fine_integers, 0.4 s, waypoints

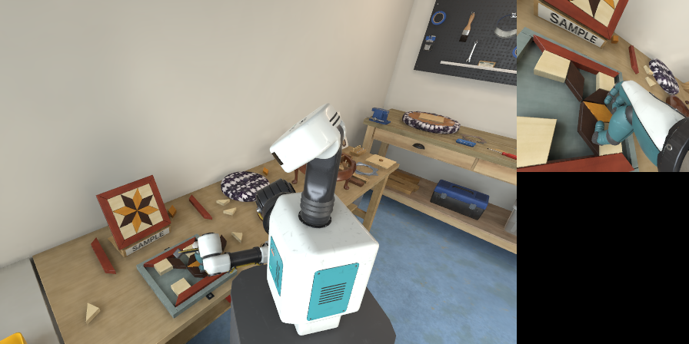R 235 -390 26, 2 -1 -100, 15 -99 1, 25, tips 16 19 107, 16 73 108, 6 45 62, -10 43 56, -22 42 51. Base. Camera 260 405 884, -25 -84 -48, -97 25 7
23545,-39043,2626,31190,2321,235,2485,1596,1921,10675,1644,7315,10785,648,4498,6236,-987,4280,5603,-2198,4184,5116,0,0,0

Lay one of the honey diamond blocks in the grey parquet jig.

23819,-38965,4786,31190,2582,224,2596,1601,1968,10675,1643,7466,10783,648,4398,6536,-987,4180,5803,-2198,4084,5316,9,1,0
